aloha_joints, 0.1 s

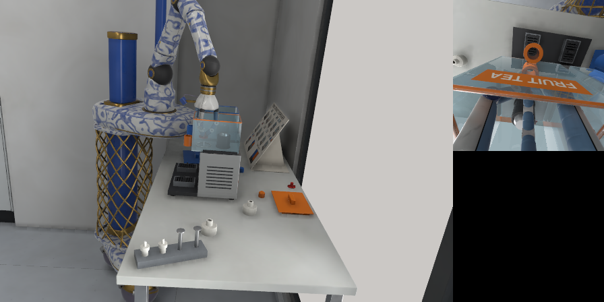R joints 15 19 -11 122 3 39 -124, 401 -164 971, -1 -3 -100, -12 99 -3, 9, tips 0 -12 146, 11 6 146, -10 5 146. Torso joints 581. Base. Camera 1056 -1322 1349, -41 86 -32, 89 45 9
[0.260, 0.333, -0.190, 2.125, 0.048, 0.684, -2.167, 0.06, 0.000, -0.012, 0.146, 0.011, 0.006, 0.146, -0.010, 0.005, 0.146, 0.581, 0.000, 0.000, 0.000]

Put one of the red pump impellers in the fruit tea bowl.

[0.264, 0.349, -0.186, 2.132, 0.052, 0.658, -2.169, 0.00, 0.001, -0.002, 0.141, -0.002, -0.002, 0.138, 0.000, 0.000, 0.140, 0.581, 0.000, 0.000, 0.000]
